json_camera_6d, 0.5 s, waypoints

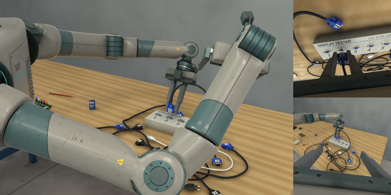R 215 -73 1090, -5 15 99, 97 23 1, 128. L 108 46 1690, -28 96 -7, 83 21 -52, 33. Camera 780, -2 -92 -39
{"right": {"position": [0.215, -0.073, 1.090], "rotation": [0.224, -0.963, 0.153, 0.974, 0.228, 0.012], "gripper": 0.128}, "left": {"position": [0.108, 0.046, 1.690], "rotation": [0.483, 0.203, 0.852, 0.828, 0.210, -0.519], "gripper": 0.033}}

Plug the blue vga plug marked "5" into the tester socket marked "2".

{"right": {"position": [0.215, -0.073, 1.090], "rotation": [0.223, -0.963, 0.152, 0.974, 0.227, 0.012], "gripper": 0.128}, "left": {"position": [0.104, 0.056, 1.691], "rotation": [0.510, 0.079, 0.856, 0.835, 0.193, -0.516], "gripper": 0.023}}
